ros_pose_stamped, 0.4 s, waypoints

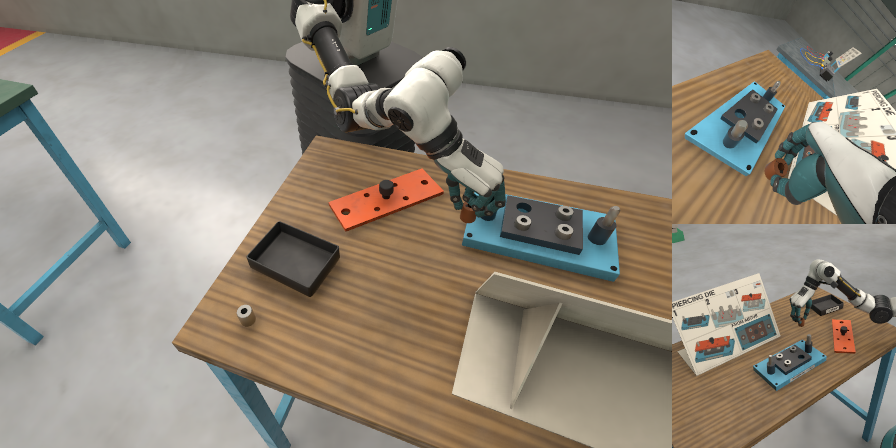R 679 -325 127, 3 2 -100, 87 50 3, 21, tips 15 28 124, 24 64 126, 7 63 125, -10 42 56, -22 41 51. Base. Camera 937 -792 637, -56 38 -74, 63 78 -7
pose: {position: {x: 0.6794, y: -0.3250, z: 0.1275}, orientation: {x: 0.500, y: 0.866, z: 0.014, w: 0.008}}
gripper: {position: 0.0208}
thumb: {thumb_x: 0.0152, thumb_y: 0.0276, thumb_z: 0.1242}
index: {index_x: 0.0241, index_y: 0.0636, index_z: 0.1258}
middle: {middle_x: 0.0065, middle_y: 0.0633, middle_z: 0.1251}
ring: {ring_x: -0.0098, ring_y: 0.0421, ring_z: 0.0561}
little: {little_x: -0.0217, little_y: 0.0414, little_z: 0.0513}
base: {forward: 0.0000, left: 0.0000, turn_left: 0.000}

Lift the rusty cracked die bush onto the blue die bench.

pose: {position: {x: 0.6551, y: -0.4400, z: 0.0928}, orientation: {x: 0.500, y: 0.866, z: 0.015, w: 0.012}}
gripper: {position: 0.0062}
thumb: {thumb_x: 0.0163, thumb_y: 0.0407, thumb_z: 0.1207}
index: {index_x: 0.0227, index_y: 0.0556, index_z: 0.1235}
middle: {middle_x: 0.0063, middle_y: 0.0569, middle_z: 0.1225}
ring: {ring_x: -0.0099, ring_y: 0.0423, ring_z: 0.0558}
little: {little_x: -0.0210, little_y: 0.0405, little_z: 0.0520}
